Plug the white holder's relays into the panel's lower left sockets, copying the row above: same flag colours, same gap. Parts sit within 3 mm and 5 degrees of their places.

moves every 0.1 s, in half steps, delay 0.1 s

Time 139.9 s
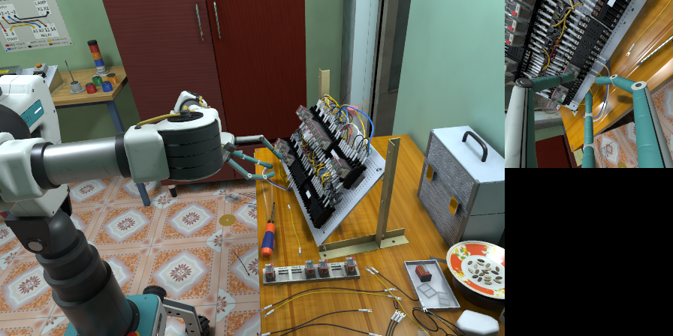C535 R499651462580559513441581491038t500464699i518510699m483510699e466575374

R446436426513530517500t500494500
R483458399519544524500t500494502
R516478387522554529500
R532490384524556529500
R542494386524558529500
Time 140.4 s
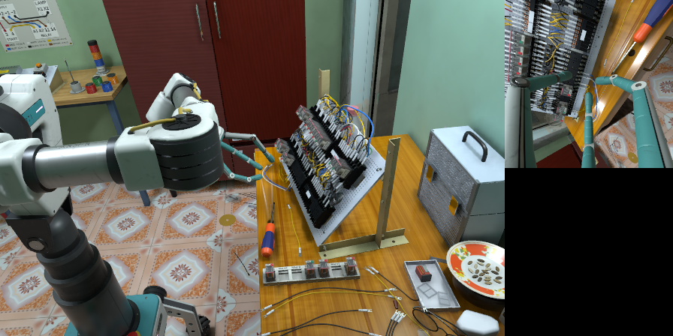C535 R492642445572569501431571514042t500458699i517510699m483510699e467572363

R547496385524558529500e488518394
R547498385524558529500
R547498385524558529500
R547500385524558528500
R549500386524558528500
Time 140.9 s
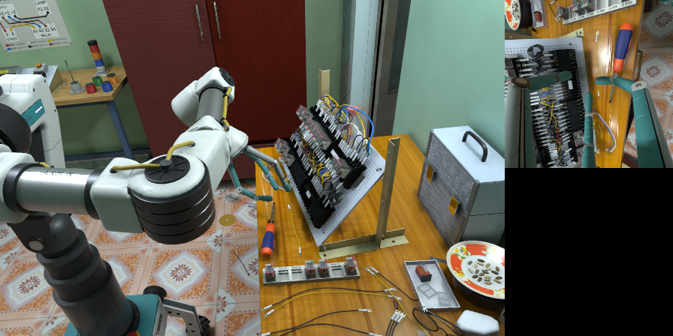C535 R500643420553584489432551553042t500458699i517510699m483510699e465576342

R550498388524558528500
R550498393524556528500
R551498397524556529500
R552498402522556529500
R553498409522558529500
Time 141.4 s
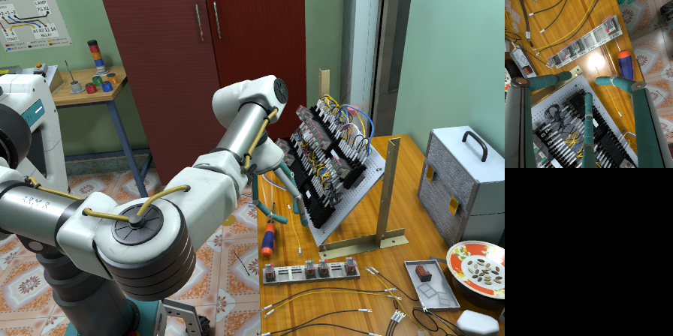C535 R510644398530595487452526584042t500458699i517510699m483510699e459580324

R554500419522558527500
R557502435524558528500
R553516451523552525500
R549538464520546522500
R536554477516534516500
